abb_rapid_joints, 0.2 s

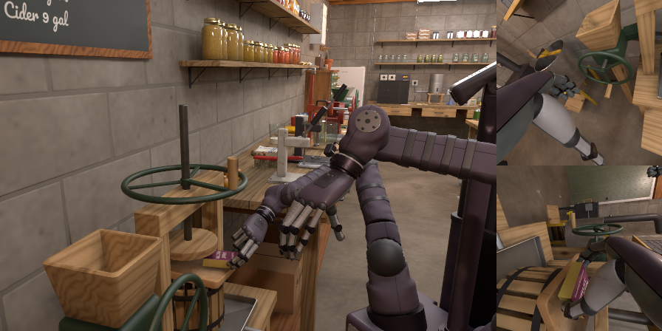R joints -44 -39 -48 134 -28 21 -78, 484 -396 221, 68 -25 -69, 44 89 11, 70, tips 15 1 139, 23 86 140, 7 86 141, -9 36 58, -23 36 52. L joints -26 9 29 93 -47 75 58, 489 0 442, 0 0 -100, -100 0 0, 114, tips 15 24 137, 21 -109 141, 4 -109 141, -13 -110 136, -28 -111 118. Torso joints 283. Camera 926 563 776, -44 -86 -24, -89 46 0
T_ROB_R: MoveAbsJ [-43.7,-38.6,-48.3,134.4,-28.1,20.5,-78.4], vmax, fine, tool0;
T_ROB_R: g_MoveTo 69.9;
T_ROB_R: Set_thumb [15.0,1.1,139.5];
T_ROB_R: Set_index [22.7,86.2,140.4];
T_ROB_R: Set_middle [6.7,85.8,140.7];
T_ROB_R: Set_ring [-9.0,36.2,57.6];
T_ROB_R: Set_little [-23.1,35.7,52.2];
T_ROB_L: MoveAbsJ [-25.9,8.8,28.6,92.6,-46.5,75.4,57.8], vmax, fine, tool0;
T_ROB_L: g_MoveTo 114.2;
T_ROB_L: Set_thumb [15.1,24.4,137.4];
T_ROB_L: Set_index [21.0,-109.2,140.6];
T_ROB_L: Set_middle [4.0,-109.3,140.5];
T_ROB_L: Set_ring [-12.5,-110.0,135.9];
T_ROB_L: Set_little [-28.1,-111.1,118.1];
Set_torso [283.2];

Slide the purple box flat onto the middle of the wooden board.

T_ROB_R: MoveAbsJ [-46.8,-37.4,-52.1,132.8,-28.4,19.3,-79.7], vmax, fine, tool0;
T_ROB_R: g_MoveTo 55.4;
T_ROB_R: Set_thumb [14.3,11.0,139.5];
T_ROB_R: Set_index [22.4,83.0,140.3];
T_ROB_R: Set_middle [6.5,78.2,139.5];
T_ROB_R: Set_ring [-9.0,36.3,57.6];
T_ROB_R: Set_little [-23.2,35.8,52.2];
T_ROB_L: MoveAbsJ [-25.9,8.8,28.6,92.5,-46.5,75.5,57.7], vmax, fine, tool0;
